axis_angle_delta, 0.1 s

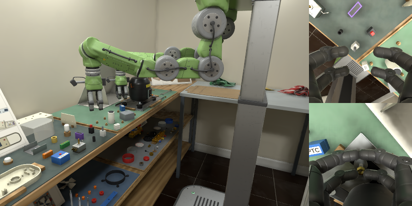R 615 2 879, -1 -1 -100, 71 -70 0, 0, tips 18 -8 130, 18 5 130, -18 12 131, -18 -12 131. L 496 390 948, 1 -2 -100, 71 -71 3, 35, tips 18 26 131, 18 -25 131, -18 -26 131, -18 25 130. Base. Camera -92 1079 1248, 39 -87 -29, -91 -41 2

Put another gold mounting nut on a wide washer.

right position: 0.0 0.1 -0.8; rotation: -0.71 0.71 0.00 0.8; thumb: 0.0 0.1 -0.1; index: 0.0 -0.3 -0.2; middle: 0.0 -0.3 -0.2; ring: 0.0 0.3 -0.2
left position: 0.0 0.0 0.0; gripper: 3.6; thumb: 0.0 0.0 0.0; index: 0.0 0.0 0.0; middle: 0.0 0.0 0.0; ring: 0.0 0.0 0.1
base: 0.0 0.0 0.0
